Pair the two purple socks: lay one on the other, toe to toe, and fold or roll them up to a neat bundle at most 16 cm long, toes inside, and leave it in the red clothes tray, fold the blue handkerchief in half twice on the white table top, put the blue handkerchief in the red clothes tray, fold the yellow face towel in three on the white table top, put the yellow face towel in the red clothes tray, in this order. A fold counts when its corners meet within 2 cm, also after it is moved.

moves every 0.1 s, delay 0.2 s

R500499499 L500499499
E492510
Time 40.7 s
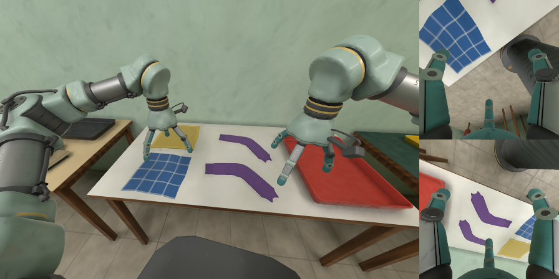C537 R558572320500600500403500525142t500418647i571541647m429541647e614533283 L463581351500600500597500475142t500582647i571459647m429459647e400539324 E514537

E475532
E455558
E445571
E453562
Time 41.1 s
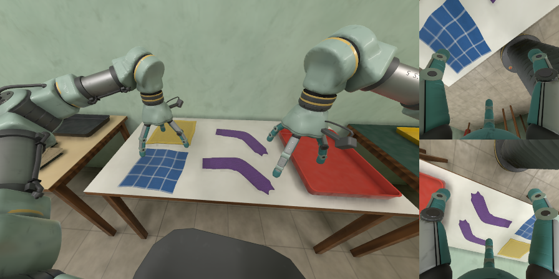C540 R553570323500600500402500521142t500418647i571541647m429541647e611532290 L457580349500600500598500480142t500582647i571459647m429459647e395538320 E511540

hold
hold
hold
hold
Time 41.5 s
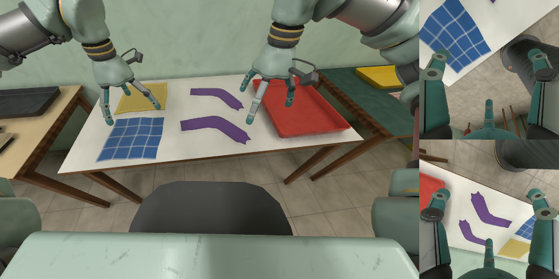C554 R535566335500600500400500502142t500418647i571541647m429541647e598528312 L436576342500600500600500498142t500582647i571459647m429459647e381534302 E500554

hold
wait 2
B502498501
B509493504
B520485508
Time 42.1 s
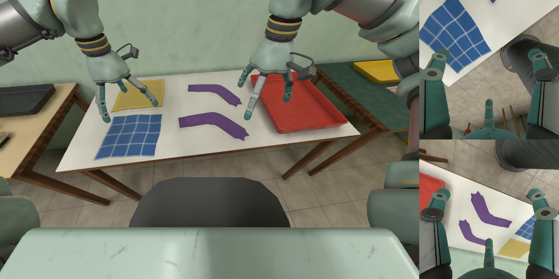C555 R535566335500600500400500501142t500418647i571541647m429541647e598528313 L435576342500600500600500499142t500582647i571459647m429459647e380534302 E500554

B530477512
L505500504 B539470515
B546465517
R502499499 B550462519
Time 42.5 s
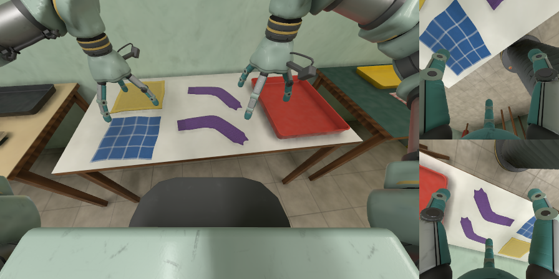C555 R535566336500600500400500501142t500418647i571541647m429541647e599528314 L436576343500600500600500499142t500582647i571459647m429459647e382534304 E500554

B552461520
B551461520
B548463519
B543467517
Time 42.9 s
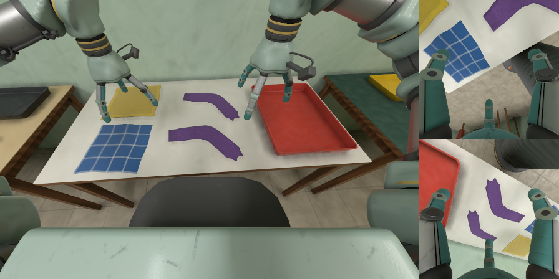C555 R535566335500600500400500502142t500418647i571541647m429541647e596528309 L435576342500600500600500499142t500582647i571459647m429459647e378534300 E500554

B536473514
B527480510
B516487506
hold
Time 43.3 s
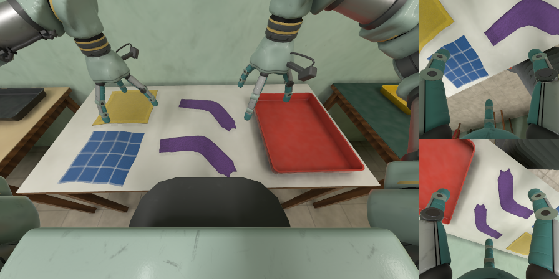C555 R534566334500600499400500501142t500418647i571541647m429541647e596527310 L435575341500600500600500499142t500582647i571459647m429459647e378534299 E500554

hold
hold
hold
hold
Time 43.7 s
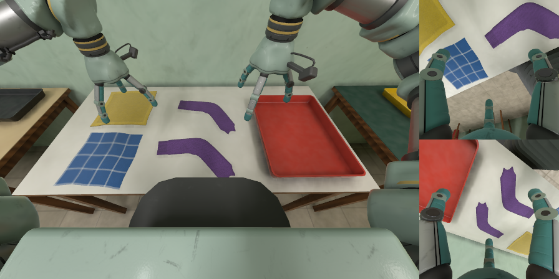C555 R534566334500600500400500501142t500418647i571541647m429541647e598527313 L435575341500600500600500499142t500582647i571459647m429459647e380534301 E500554

hold
hold
hold
hold
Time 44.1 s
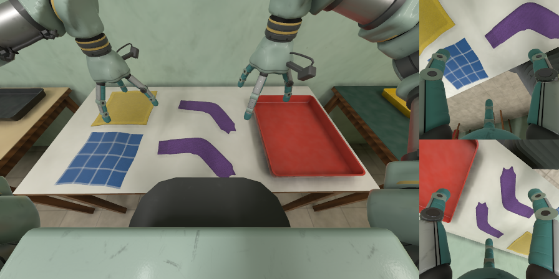C555 R535566335500600500400500502142t500418647i571541647m429541647e598528312 L435576342500600500600500499142t500582647i571459647m429459647e380534301 E500554

hold
hold
hold
R500507504500495500500t500502500i499499500m501499500 L504505508502495499500t500498500i498501500m502501500
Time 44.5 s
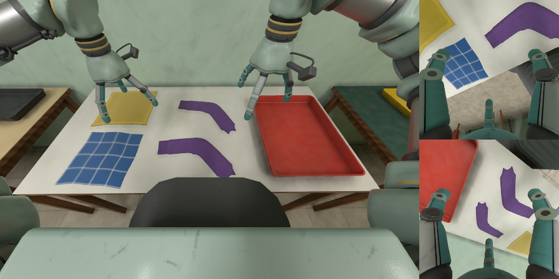C555 R535566335500600500400500501142t500418647i571541647m429541647e598528313 L435575342500600500600500499142t500582647i571459647m429459647e380534302 E500554

R498515508500489500500t500510500i492495500m508495500 L507512517503489497500t500490500i491505500m509505500
R497526515500481500500t500512500i490494500m510494500 L512522531506481494500t500488500i490506500m510506500
R495534520500475500500t500511500i491495500m509495500 L516529542508476492500t500489500i490506500m510506500
R495540524500471500500t500507499i491495499m509495499 L518534549509472491500t500493500i491505500m509505500
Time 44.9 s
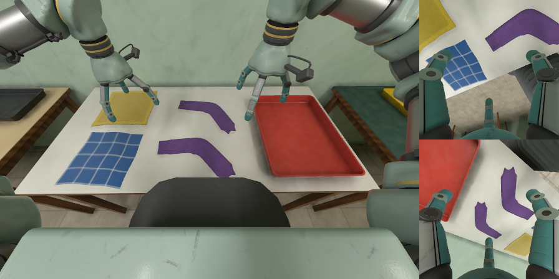C555 R534570337500600500400500492131t500427647i564537647m436537647e598530314 L437579347503600503600497508131t500573647i563463647m437463647e381537304 E500554

R494543525500469500500t500506500i491495500m509495500 L519536551509471491500t500494500i490506500m510506500
R495543525501469500500t500505500i491495500m509495500 L519536551509470491500t500495500i490506500m510506500
R494542525501469501500t500506500i490494500m510494500 L520536550510470491500t500494500i490505500m510505500
R495542525501469501500t500507500i490494500m510494500 L520536550510470491500t500493500i490506500m510506500
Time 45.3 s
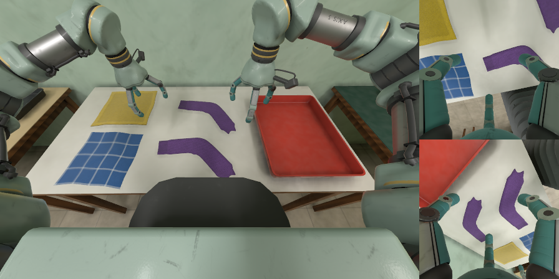C555 R532584345500600499409500459109t500436647i553531647m447531647e595536316 L443590363510599514591485539107t500564647i552470647m448470647e386549309 E500554

R495543525500469500500t500508500i490494500m510494500 L520536550511470491500t500492500i490506500m510506500
R495543525501469500500t500508500i490494500m510494500 L520536551510470491500t500492500i490506500m510506500e531541517
R494543525501469500500t500508500i490494500m510494500 L520536551510469491500t500492500i490506500m510506500
R494542525501469501500t500508500i489494500m511494500 L520536551510469491500t500491500i490506500m510506500
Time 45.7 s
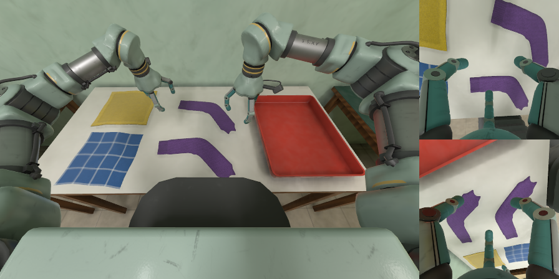C555 R531596353500600499425500433088t500443647i543525647m457525647e593541319 L449601379513596526574473562087t500557647i542476647m458476647e392557313 E500554

R494543525500469500500t500508500i489494500m511494500 L520536551510470491500t500492500i489506500m511506500e539528516
R494543526500469500500t500511500i489494500m511494500 L521537551511470491500t500489500i489506500m511506500e541519517
R493544528501469500500t500512500i489494500m511494500 L521537552511470491500t500488500i489506500m511506500e545511518
R493547532501469500500t500512500i491495500m509495500 L521539553510470492500t500488500i495503500m505503500e554509519
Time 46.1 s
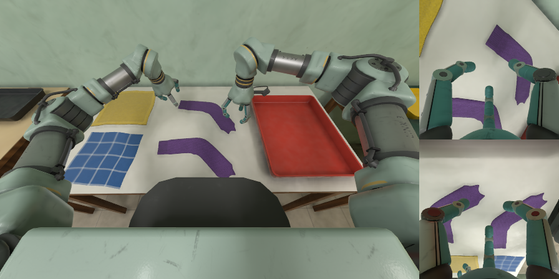C555 R529611362500600499453499412062t500453647i531518647m469518647e588548321 L456613396511591540546460579061t500546647i530483647m470483647e403569318 E500554

R492547535501471501500t500512500i495497500m505497500 L521539552510472492500t500487500i495503500m505503500e561508519
R492543534501475500500t500512500i496498500m503498500 L518535544508476493500t500487500m503502500e561508516
R493534529501481500500t500501499i497498499m503498499 L514527534507482495500t500497499i495503498m505503498e555505512
R496521518501488500500t500503498i493496497m507496497 L508515521505489497500t500495498i491505497m509505497e539503507
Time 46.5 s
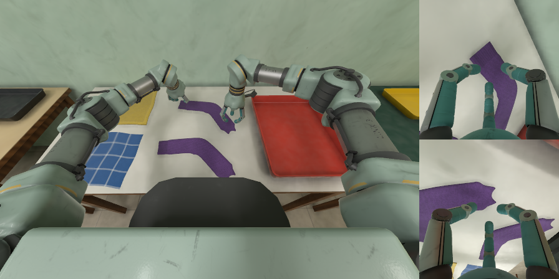C555 R526628374500600499489499401036t500470647i521512647m479512647e576558325 L463628415504585552511448585037t500529647i522487647m478488647e423573324 E500554

R498509508t500503500i499500500m501500500 Lt500498499i498501499m502501499
Rt500506500i497498499m503498499 Lt500494499i497502499m504502499
Rt500507499i494497498m506497498 L500498498501499500500t500492498i495503497m505503497
Rt500502501i502501501m498501501 Lt500499501i503498501m497498501
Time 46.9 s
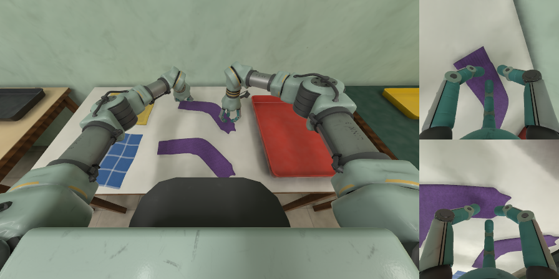C555 R525634379500600499499499400028t500473646i517510646m483510646e570561326 L465633421501583556501444583026t500525646i516491645m484491645e431574326 E500554

Rt500501500 Lm495497502
Rt500499501 Lt500503502i506497503
L500498498
hold
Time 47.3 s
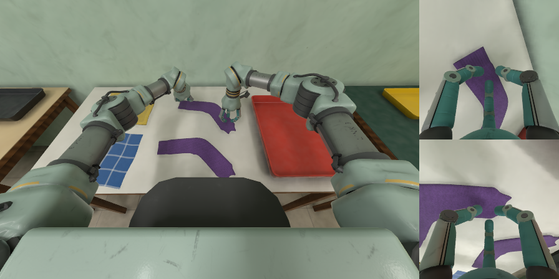C555 R525634379500600500499500400027t500477646i518510646m482510646e570561326 L465633421500583556500444583027t500522646i518490646m482490646e431574326 E500554

R500498497 L500496497
R500497497 L500496496
hold
L500497497
hold
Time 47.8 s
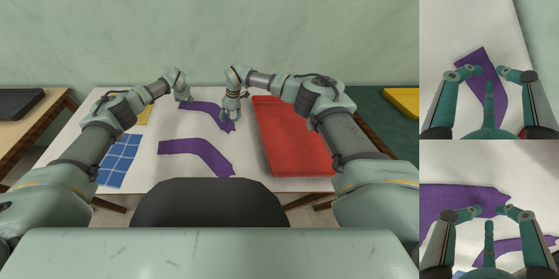C555 R525634379500600500499500400029t500477647i519511647m481511647e570561326 L465632421500583556500444583030t500523647i520489647m481489646e430574326 E500554

hold
R500509498 L498508502
R500520498 L497519505
R499529498 L497529505
R500530499 L497530502499500500500
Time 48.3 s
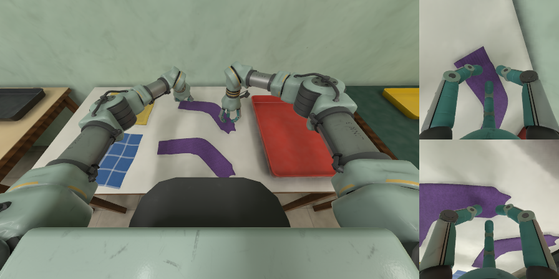C555 R525634379500600500499500400029t500477647i519511647m481511647e570561326 L465632421500583556500444583030t500523647i520489647m481489646e431574326 E500554

R500522498500497500500 L495521492496498499500
R500511498501494500500 L492510482492495497500
R500502498501491500500 L487502472487492496500
R500501498501489500500i501500500 L485499467484490495500
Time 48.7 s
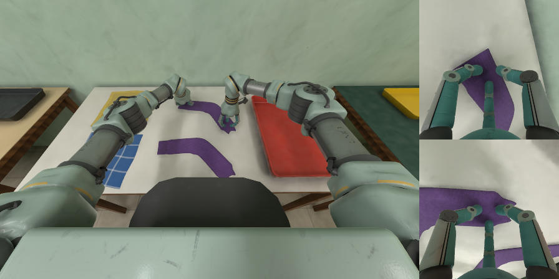C555 R525644378500600499500499400029t500477647i519511647m481511647e568567325 L464642422500584555500445584030t500523647i520489647m481489646e437578325 E500554

R500501498500487500500 L485499467482489495500
R500501499500487500500t500501500i502500500 L485499469481488495500i500498500
R500501499500487500500m499502500 L486499470480488495500i501498500
R501501498500487500500 L487500470480488496500i501497501
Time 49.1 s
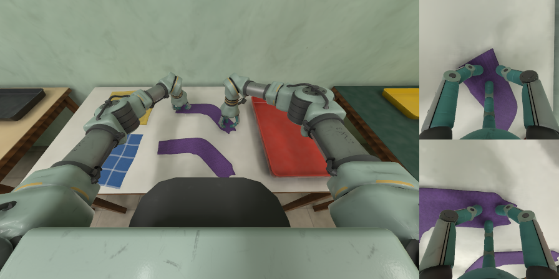C555 R525644379500600500511500401028t500477646i519511646m481510646e569567326 L459643414500591541489459591029t500523647i519490646m480489646e431577325 E500554

R501501498500487500500 L489500469480488497500
R501501498500487500500t500499501m499502501 L491501469481487498500i502498501
R501501498500488500500i502500501m498502501 L492500471482488498500i503497501
R501501498500489500500 L493501474484489499500
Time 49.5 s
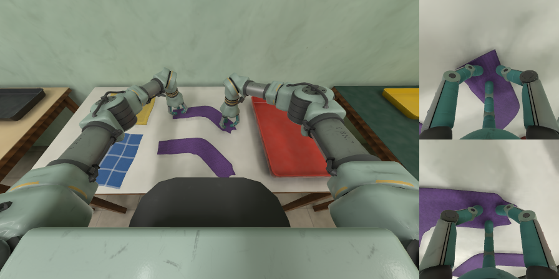C555 R524644379500600500525500403028t500478646i519511646m481511646e568567326 L455644404500598520475481595029t500523647i518490646m480489646e431574326 E500554

R500501498499492500500t500498501 L496500481489493499500
Ri503500501m499502501
Li502498502
hold
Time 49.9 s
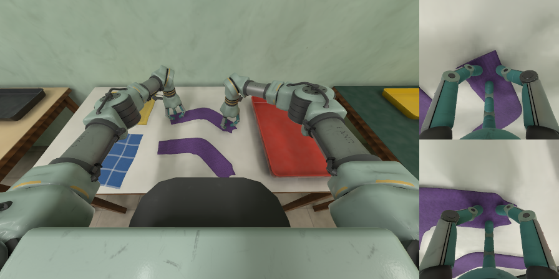C555 R525644379499600500537501407029t500478647i519511646m480511646e568566326 L452644396500600502463499593030t500523647i519488646m480489646e435572327 E500554

hold
Rt500497500 Li502499501
Rt500505500i497498500m503498500 Lt500494500i496503500m504502500
Ri496498500m504497500
Lt500494500i495503500m504502500
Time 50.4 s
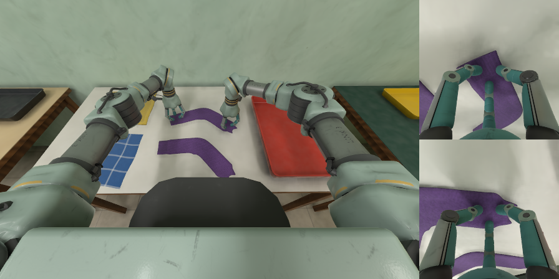C555 R524644379499600500538500408029t500478646i520511646m481512646e568566326 L452644395500600499462501592030t500523647i519488647m480489646e435572327 E500554

R501501498t500505500i496498500m504497500 Lt500494500i495503500m504502500
Rt500505500i496498500m504497500 Lt500494500i495503500m504502500
Rt500505500i496498500m504497500 Lt500494500i495503500m504502500
Rt500505500i496498500m504498500 Lt500494500i495503500m504502500
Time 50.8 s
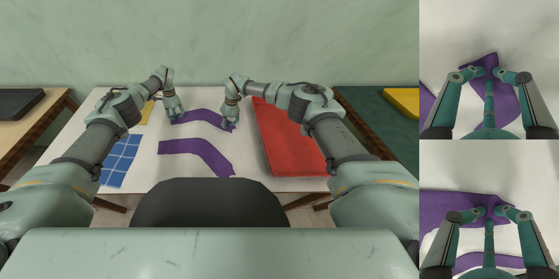C555 R524644379499600500538500408019t500484647i516509646m485509647e568566326 L452644395500600499462501592017t500515647i514492647m485491647e435572327 E500554

Rt500505500i496497500m504498500 Lt500494500i495503500m504503500
Rt500505500i496497500m504498500 Lt500494500i495503500m505503500
Rt500506500i496497500m505497500 Lt500493499i495503499
Rt500506500i496497500m505497500 Lt500492499i498501499m506503499
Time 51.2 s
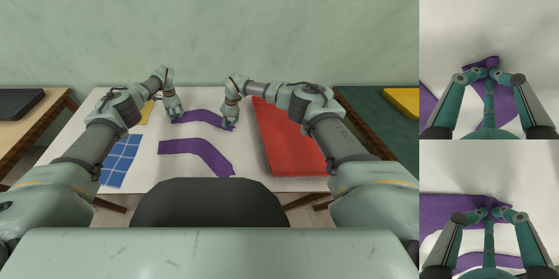C555 R524644379499600500539500408009t500489647i511507647m489507647e568566326 L452644395500600499462501592007t500509648i510494647m488493647e435572327 E500554

Rt500501500i495497500m505497500 Lt500497498m506504499
R501502498500500499500t500500499i494496499m506496499 Lm507504499
Ri498498499m507496499 Lt500493497i494505497m505504497
Rt500505498i496497498m504498498 Lt500489495i490507494m508505494
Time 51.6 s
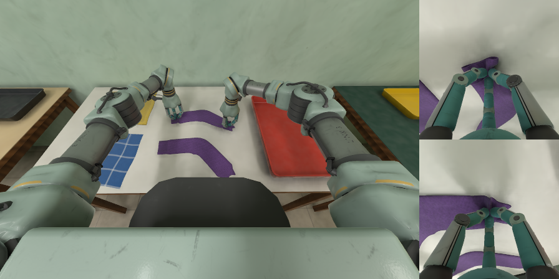C555 R524644379499600500538500408003t500491648i509505648m492505648e568566326 L452644395500600500462501592004t500508648i510493648m491494648e435572327 E500554

Rt500509497i491496495m508496495 Lt500486494i486509492m512507492
Rt500512495i487493492m511494492 Lt500487493m511507492
Rt500512494i485492491m513492491 Li486510492m510505494
R501499497 L500497496
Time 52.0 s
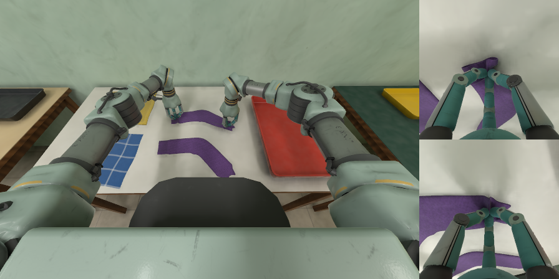C555 R524644379500600500539500408001t500492648i509505648m493504648e568566326 L452644395500600500462501592000t500505648i509493648m493497646e435572327 E500554

R501491494 L500490495
R500483492 L499481493
R500475491 L499474492
R499474491 L499473492
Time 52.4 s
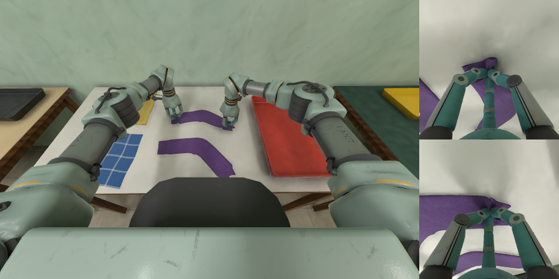C555 R524643378500600500539500408000t500493647i509506648m494502647e568566326 L452643394500600499462501592000t500505648i509493648m494497646e434571327 E500554

R499481493 L499482493
R500490496
hold
hold
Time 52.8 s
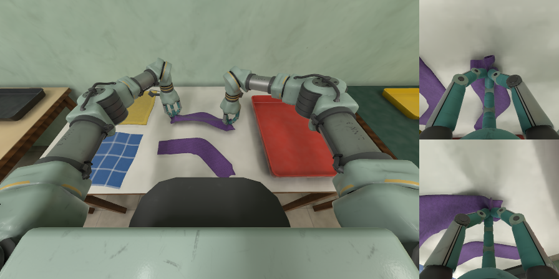C555 R524636376500600500539500408000t500493647i509506648m494502647e572561326 L452636392500600500462500592000t500505648i509493648m494497646e426568327 E500554

hold
hold
R499491492500501500500 L500490493500501500500
R498482485500502500500 L499482488500502500500
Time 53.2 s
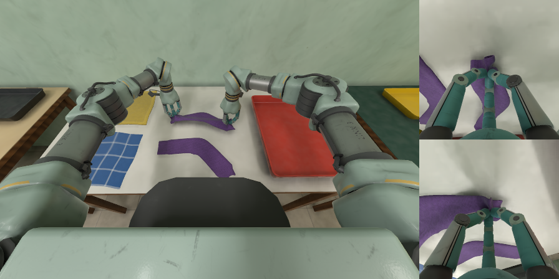C555 R524636376500600500539500408000t500493647i509506648m494502647e572560326 L452636392500600500462500592000t500505648i509493648m494497646e426568326 E500554

R495471473500503500500 L497470479500503500500
R493464461500504500500 L496464469500504500500
R491464449500505500500 L495464460500504500500
R490469441500505500500 L494470454500505500500
